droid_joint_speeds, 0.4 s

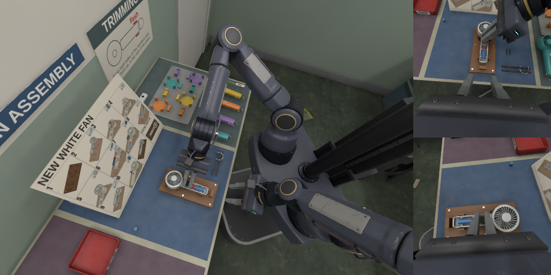R joints 41 51 60 117 104 -33 6, 470 -77 70, 31 48 -82, 84 -54 0, 11. L joints -16 21 26 141 81 -26 95, 338 10 120, 49 -31 -82, -54 -84 0, 40. Torso joints 478. Base. Camera 537 106 773, -23 -44 -87, -96 27 12

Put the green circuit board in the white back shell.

[-0.01, 0.01, -0.02, 0.00, -0.03, 0.01, 0.02, 0.93, 0.00, 0.00, 0.00, 0.00, 0.00, 0.00, 0.00, 0.64, 0.000, 0.000, 0.000, 0.000]
